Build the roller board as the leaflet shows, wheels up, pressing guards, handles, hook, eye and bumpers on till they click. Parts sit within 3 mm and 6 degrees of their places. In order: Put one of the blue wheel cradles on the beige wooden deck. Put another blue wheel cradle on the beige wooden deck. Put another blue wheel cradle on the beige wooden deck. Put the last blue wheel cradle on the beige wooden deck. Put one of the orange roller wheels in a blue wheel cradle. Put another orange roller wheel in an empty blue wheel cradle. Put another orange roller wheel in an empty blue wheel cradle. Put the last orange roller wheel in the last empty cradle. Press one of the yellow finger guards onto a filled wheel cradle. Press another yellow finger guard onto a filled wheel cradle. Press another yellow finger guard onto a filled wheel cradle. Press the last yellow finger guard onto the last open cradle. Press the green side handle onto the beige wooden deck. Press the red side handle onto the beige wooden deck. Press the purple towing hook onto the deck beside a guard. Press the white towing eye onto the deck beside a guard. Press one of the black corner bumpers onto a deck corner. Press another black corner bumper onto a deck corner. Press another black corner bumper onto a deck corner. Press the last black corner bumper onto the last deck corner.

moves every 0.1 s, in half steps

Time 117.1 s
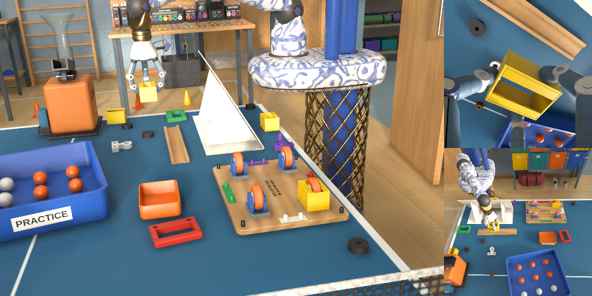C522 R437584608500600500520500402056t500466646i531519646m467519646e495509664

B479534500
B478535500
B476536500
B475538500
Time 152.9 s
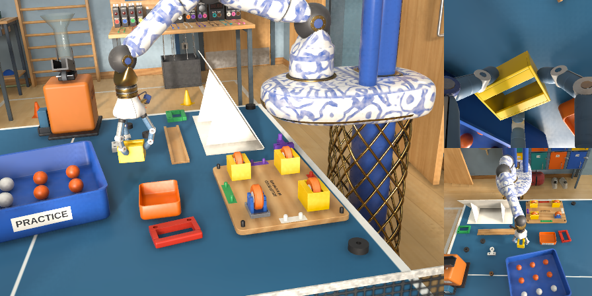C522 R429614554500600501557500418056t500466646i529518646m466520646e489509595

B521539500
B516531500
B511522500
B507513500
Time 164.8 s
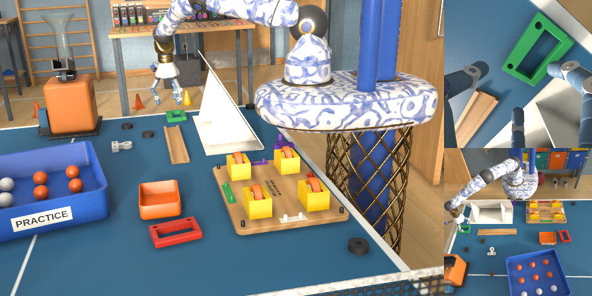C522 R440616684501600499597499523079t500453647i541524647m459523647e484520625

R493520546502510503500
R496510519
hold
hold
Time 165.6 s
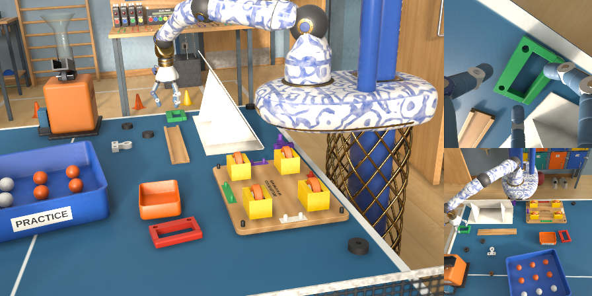C522 R439621690500600500598500519065t500460647i535520647m465520647e485527631

R499518496502500499500t500511497i486492496m514492496
R498518497t500503500i498499500m502499500
R496518498t500502500i497498500m503498500
R499518498t500514496i483490494m517490494
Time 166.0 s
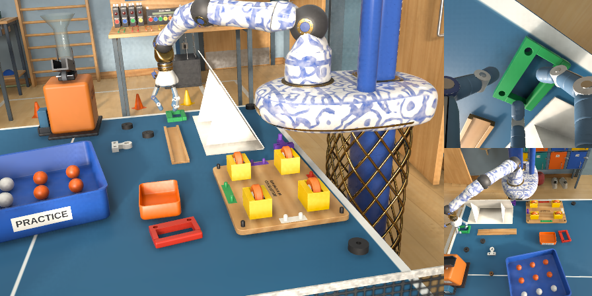C522 R438625689500600501598499519052t500465646i529517646m471517646e485529631

R499516498t500501500i500500501m500500501
R500516500500498500500
R500520500i509505503m491505503
R502522499t500497501
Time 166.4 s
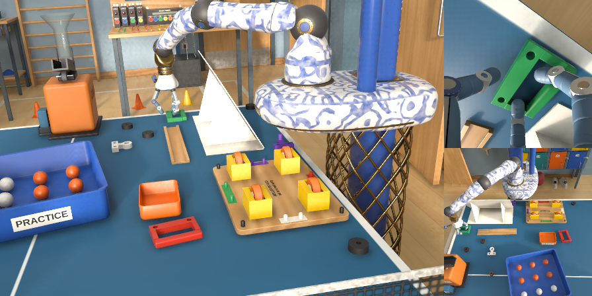C522 R438628689500600501598499519047t500468646i527516646m473515647e485532632

R500518500m498501500
R500512500
R500506500
hold
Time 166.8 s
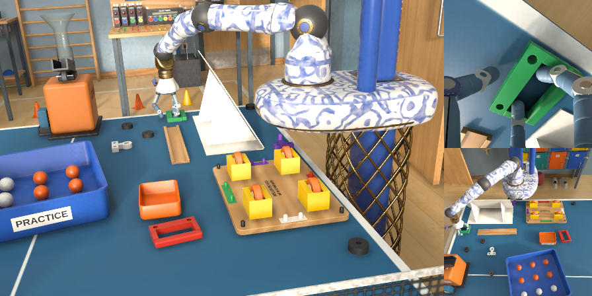C522 R438632689500600500598499519052t500466646i529517647m471517647e485534632

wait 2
Rt500505500i495497500m505497500
hold
Rt500505500m505497500
Rt500505500i495497500m505497500
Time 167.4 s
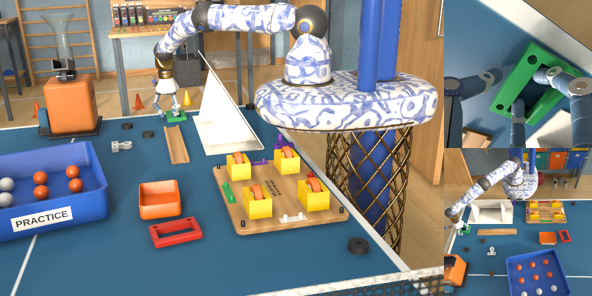C522 R438632689500600501598500519043t500470646i525515647m474515647e485534632

Rt500505500i495497500m505497500
Rt500505500i495497500m505497500
Rt500505500i495497500m505497500
Rt500499500i495497500m502499500
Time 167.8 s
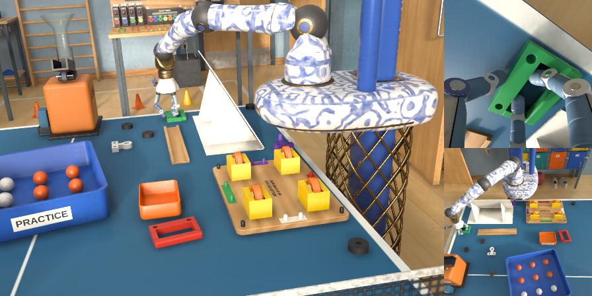C522 R438632689500600501598500519032t500476647i521512647m479512647e485534632

Rt500499500i495497500m500500499
Ri494496499
Rt500516494i483490491m518489491
Rt500529484i470482476m533481477
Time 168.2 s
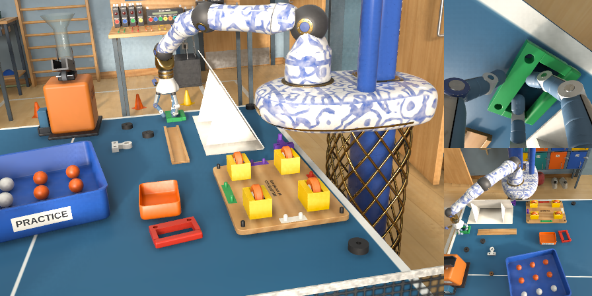C522 R438632689500600501598500519024t500476647i514510647m483510645e485534632

Rt500538475i463477463m539477465
Ri472476470m528478472
R501486494500498500500i476475474m523476476
R503464483500492500500t500534478i472477470m527477472
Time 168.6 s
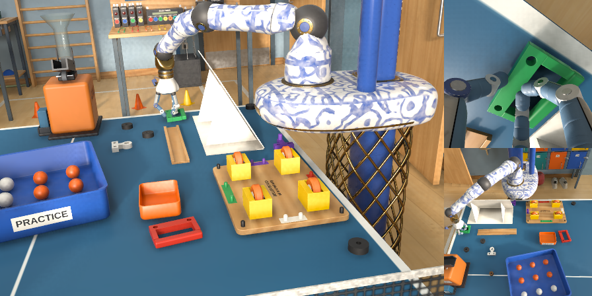C522 R438631688500600500598500520014t500478645i505510642m495510641e485533631

R507452454500482500500
R516460417500468500500
R519474390499458498500e489418413
R523484380499452498500
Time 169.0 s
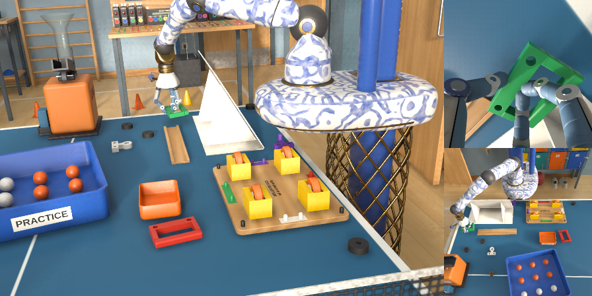C522 R441623673499600501592500540014t500478645i505510642m495510641e482517618

R523490380499448498500
R523492380499446498500
R521492382498444497500
R521492382498440497500
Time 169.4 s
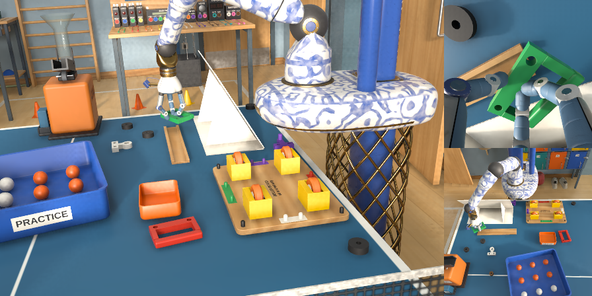C522 R446622648499600501569500572014t500478645i505510642m495510641e485503603

R524494382499438498500
R525494381499436498500
R526492383499434498500
R528492384499432498500
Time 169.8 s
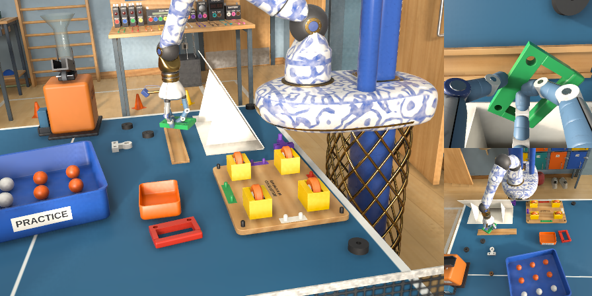C522 R452620623500600501529499596013t500478645i505510642m495510641e490492592

R529492386499432498500
R531492386499432498500
R534492387499432498500
R537492388499432498500
